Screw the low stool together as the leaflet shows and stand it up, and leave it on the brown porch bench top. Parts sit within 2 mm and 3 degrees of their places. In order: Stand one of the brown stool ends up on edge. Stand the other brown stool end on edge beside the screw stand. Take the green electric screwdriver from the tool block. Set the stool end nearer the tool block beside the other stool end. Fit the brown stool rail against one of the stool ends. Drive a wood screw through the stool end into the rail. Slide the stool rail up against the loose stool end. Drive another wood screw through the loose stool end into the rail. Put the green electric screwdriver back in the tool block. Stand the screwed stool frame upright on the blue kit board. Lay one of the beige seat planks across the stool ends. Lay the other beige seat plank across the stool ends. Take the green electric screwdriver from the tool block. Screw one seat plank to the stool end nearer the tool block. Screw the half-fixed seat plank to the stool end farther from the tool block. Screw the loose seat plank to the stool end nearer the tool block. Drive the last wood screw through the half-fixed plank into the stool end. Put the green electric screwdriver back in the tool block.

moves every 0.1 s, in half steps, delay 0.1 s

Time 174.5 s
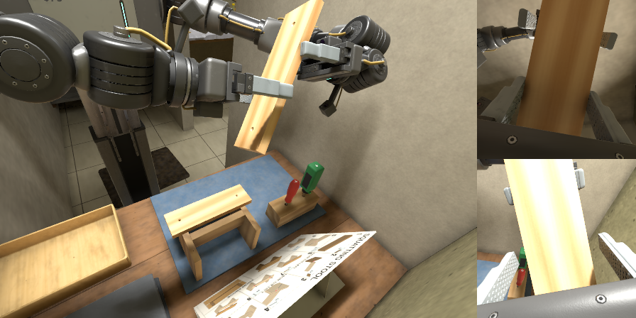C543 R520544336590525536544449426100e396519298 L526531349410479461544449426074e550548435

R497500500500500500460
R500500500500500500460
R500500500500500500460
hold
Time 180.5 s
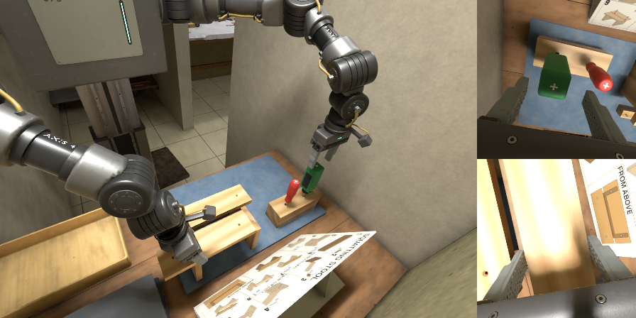C543 R489644317530594517552499415074e415544311 L579618378500600500414500450068e549525426

L500516500
L500532500
L499546501499500499500
L499552501
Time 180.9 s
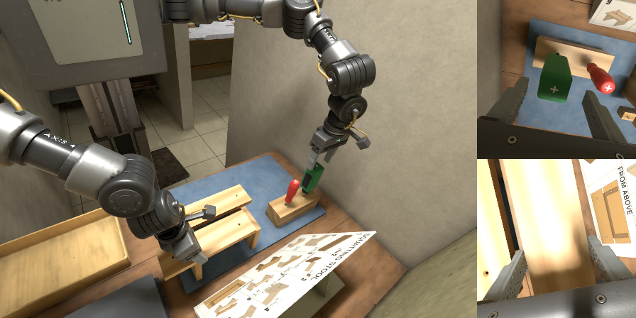C543 R489644317530594517552499415074e415544311 L579622378500600500414500450068e549528426

L500556503
L500558503
L501558501497500500500
L499556501
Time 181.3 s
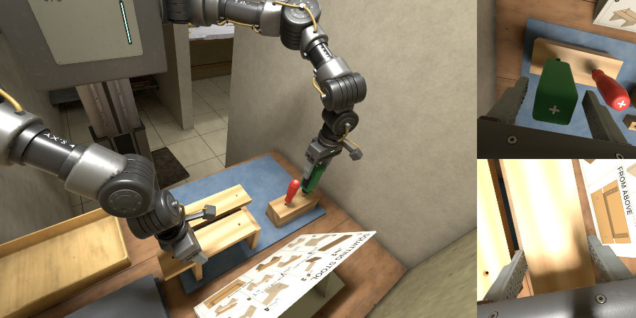C543 R489644317530594517552499415074e415544311 L579634378500600500414500450068e548536424

L500546503
L500536500
L500520500
hold
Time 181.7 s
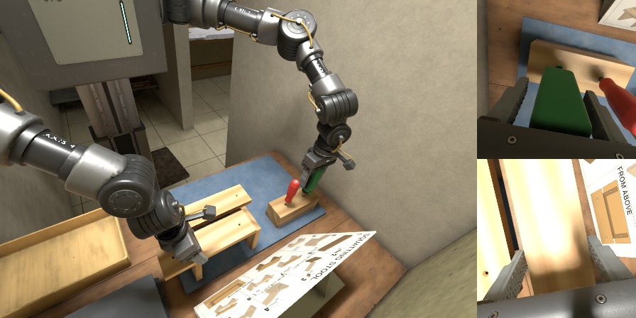C543 R489644317530594517552499415074e415544311 L579643379500600499414499450068e547542423

hold
L499498501500500500460
L499498501500500500460
L499500501500500500460
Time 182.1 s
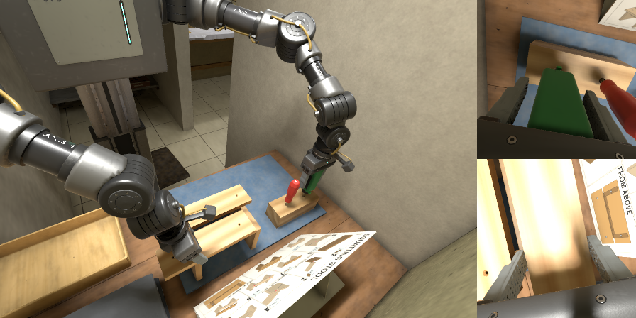C543 R489644317530594517552499415074e415544311 L579643379500600498414499450066e547542423

L500500500500500500460
L500500500500500500460
L500498500500500500490
L500496500499500499490
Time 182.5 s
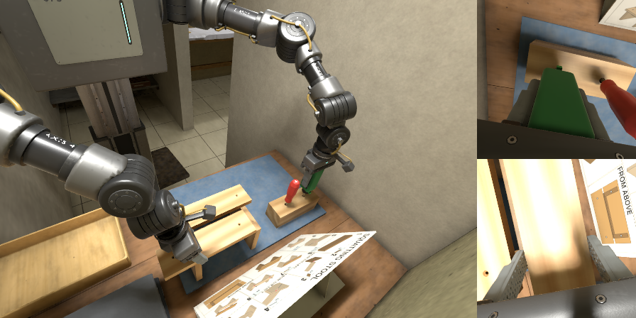C543 R489644317530594517552499415074e415544311 L579643379500600499414499450042e547542423

L500482500499500499490
L499462501
L499442501500500500500
L499432501
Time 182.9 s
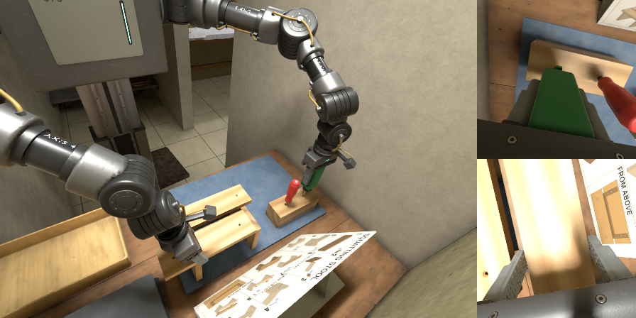C543 R489644317530594517552499415074e415544311 L579638379500600498414499450042e549537425

L499426501
L499428501
L499438501
L499454501
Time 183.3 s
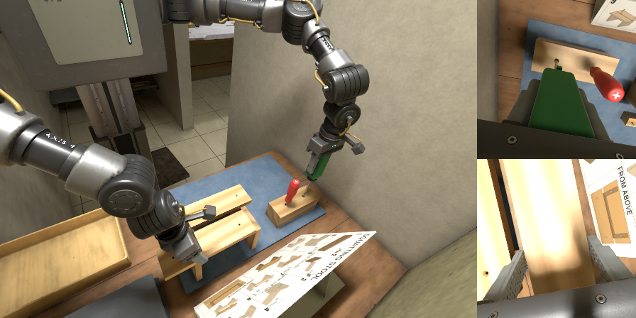C543 R489644317530594517552499415074e415544311 L579624379501600498414500450042e550528429

L499474501
L500488500
hold
hold
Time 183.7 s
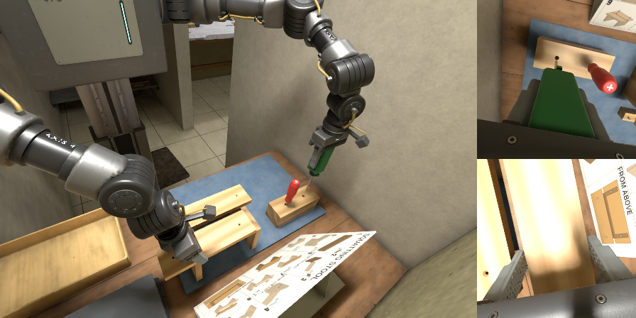C543 R489644317530594517552499415074e415544311 L579621379500600498414499450042e550527429

hold
L482494507
L463492514503500500500
L439490521e507478530
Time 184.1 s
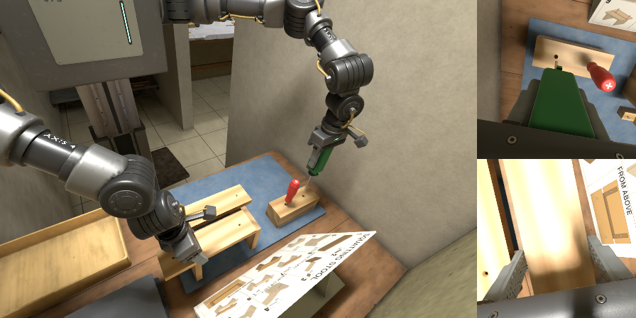C543 R489644317530594517552499415074e415544311 L576621380500600499414500450042e550526431

R499498501 L419490521504502501500e507482530
L400494518504502501500e506488525
L391500510504504501500
L388506501504506501500
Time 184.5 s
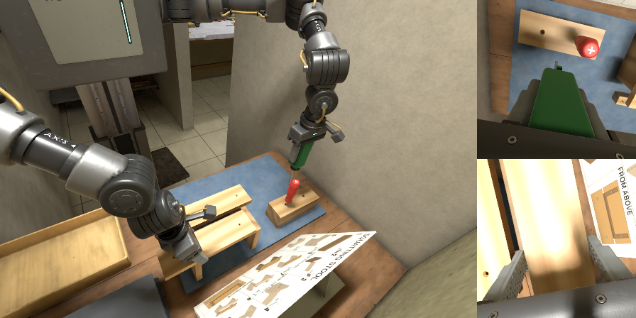C543 R489644317530594517552499415074e415544311 L558620384501600502413501451042e552523436

L388508493501506501500
L390510489501506501500
L388510487501508501500
L388510485499510501500e483504449
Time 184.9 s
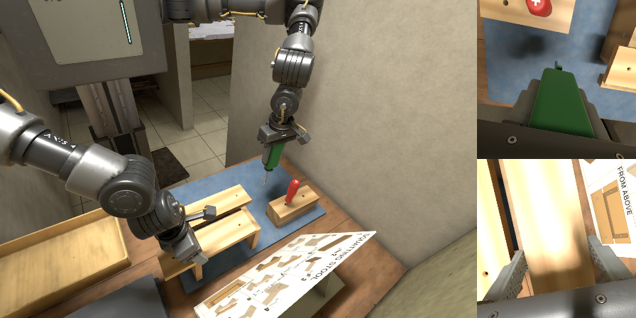C543 R489644317530594517552499415074e415544311 L536622381500600503411502455042e550525431

L388510482499510501500
L390508480499510501500
L393506480499510501500
L400504482497510500500
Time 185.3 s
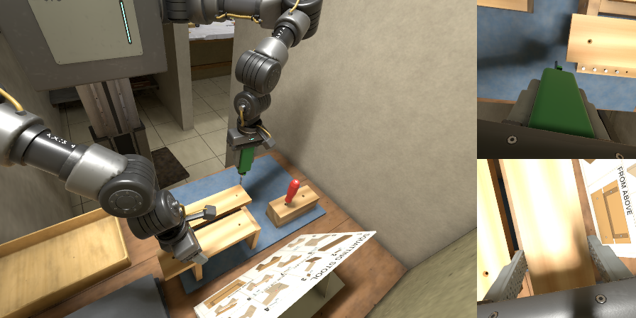C543 R489644317530594517552499415074e415544311 L514625377500600502408501462042e546527419

L411506484497510500500
L439512490497508500500
L466518494
L487514499
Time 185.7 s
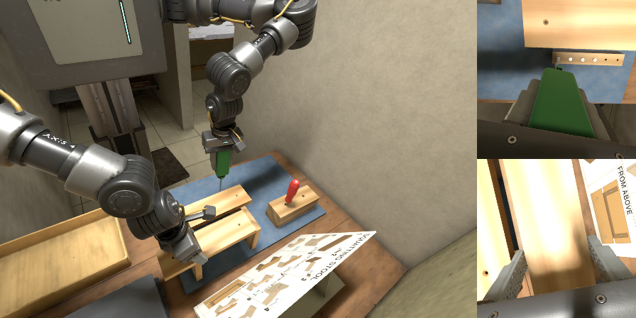C543 R489644317530594517552499415074e415544311 L500627375501600500406500467042e541530409

hold
hold
hold
hold
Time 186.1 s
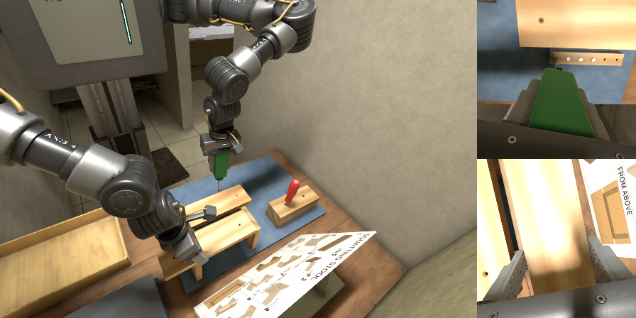C543 R489644317530594517552499415074e415544311 L500628375500600500406500467042e541531409

hold
L501508501
L501518501
L501524501
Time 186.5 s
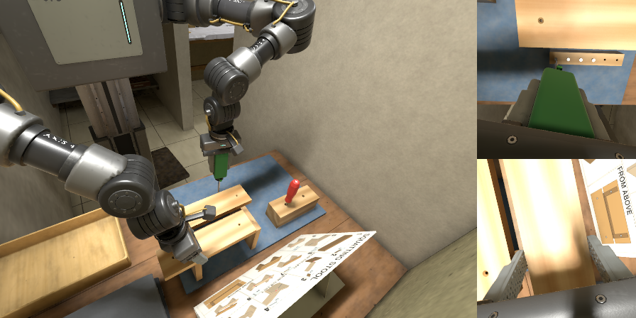C543 R489644317530594517552499415074e415544311 L500630375500600500406500467042e541532409

L500520500
L500516500
L499510501
L499506501
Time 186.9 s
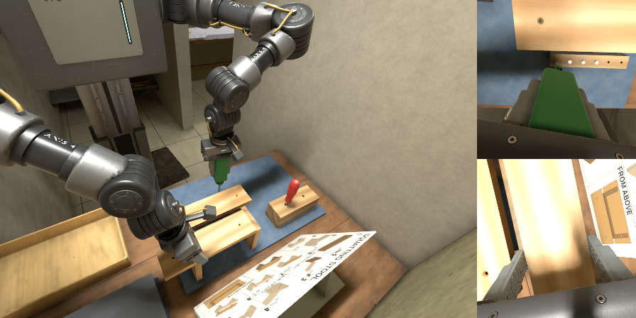C543 R489644317530594517552499415074e415544311 L500634375500600500406500467042e541535409

hold
hold
hold
hold
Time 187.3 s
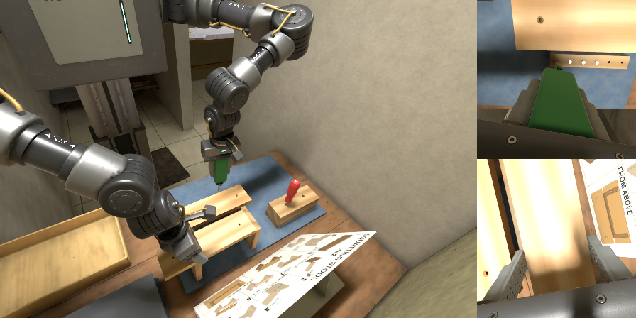C543 R489644317530594517552499415074e415544311 L500634375500600500406500467042e540535409

hold
hold
L500498500
L500486500e500484497
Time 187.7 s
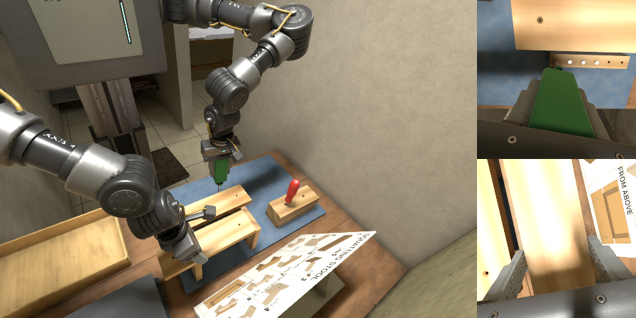C543 R489644317530594517552499415074e415544311 L500634375500600500406500467042e541535409

L500472500
L499460501
L500452500
L506438497504502501500
